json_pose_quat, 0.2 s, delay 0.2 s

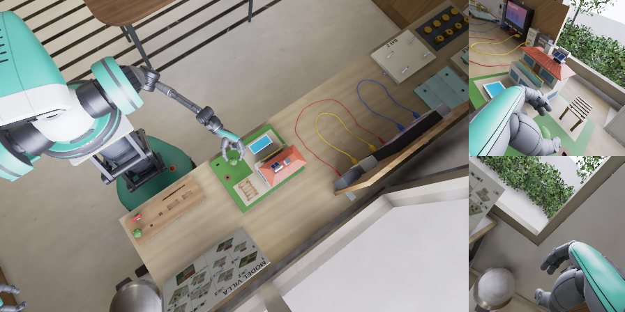R 436 -401 360, 19 -1 -98, 98 0 19, 32, tips 15 23 124, 23 70 125, 7 71 125, -10 40 66, -22 39 59. L 399 425 115, 74 -42 -53, -49 -87 1, 44, tips 15 -17 125, 23 -76 126, 6 -77 126, -10 -40 66, -22 -39 59. Base. Camera 639 253 1261, -21 15 -97, 58 82 1
{"right": {"position": [0.436, -0.401, 0.360], "rotation": [0.072, 0.706, 0.702, 0.063], "gripper": 0.032, "thumb": [0.015, 0.023, 0.124], "index": [0.023, 0.070, 0.125], "middle": [0.007, 0.071, 0.125], "ring": [-0.010, 0.040, 0.066], "little": [-0.022, 0.039, 0.059]}, "left": {"position": [0.399, 0.425, 0.115], "rotation": [0.129, 0.846, -0.221, 0.468], "gripper": 0.044, "thumb": [0.015, -0.017, 0.125], "index": [0.023, -0.076, 0.126], "middle": [0.006, -0.077, 0.126], "ring": [-0.010, -0.040, 0.066], "little": [-0.022, -0.039, 0.059]}, "base": [0.000, 0.000, 0.000]}

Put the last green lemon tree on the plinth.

{"right": {"middle": [0.007, 0.070, 0.125]}, "left": {"position": [0.402, 0.421, 0.118], "rotation": [0.136, 0.844, -0.229, 0.466], "gripper": 0.045, "thumb": [0.015, -0.016, 0.125], "index": [0.023, -0.078, 0.126], "middle": [0.006, -0.078, 0.126], "little": [-0.021, -0.039, 0.059]}}
